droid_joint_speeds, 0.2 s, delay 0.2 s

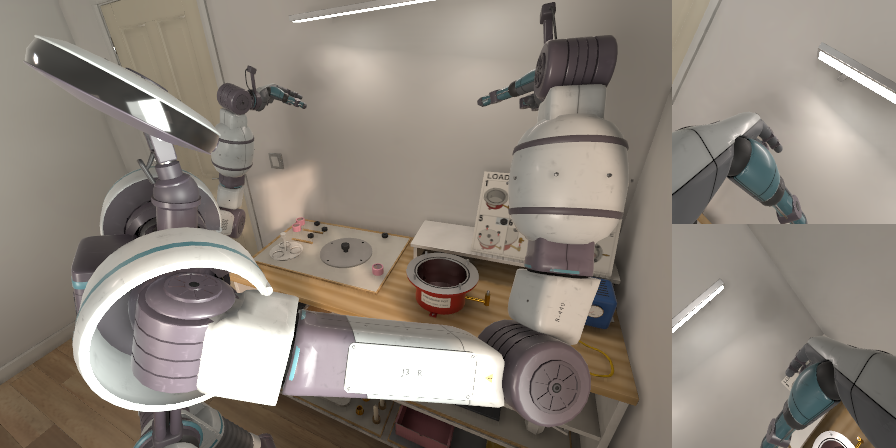R joints 83 28 -17 99 66 -83 83, 777 -107 1503, 11 92 -37, 97 -18 -15, 69, tips 21 -5 154, 21 113 154, 8 55 93. L joints 47 51 32 127 35 -94 86, 570 589 1490, 90 -24 -36, -30 -94 -14, 70, tips 22 6 154, 22 -114 155, 8 -55 93. Torso joints 528. Base. Camera 76 -598 1640, 39 79 -46, 87 -49 -10

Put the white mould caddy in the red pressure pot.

[0.11, 0.02, -0.19, -0.28, 0.17, -0.21, -0.68, 0.58, 0.001, 0.029, -0.003, -0.001, -0.034, 0.001, 0.000, 0.000, 0.000, -0.29, 0.03, 0.27, -0.12, 0.44, -0.20, -0.59, 0.56, 0.001, -0.028, -0.003, -0.001, 0.037, -0.001, 0.000, 0.000, 0.000, 0.000, 0.000, 0.000, 0.00]
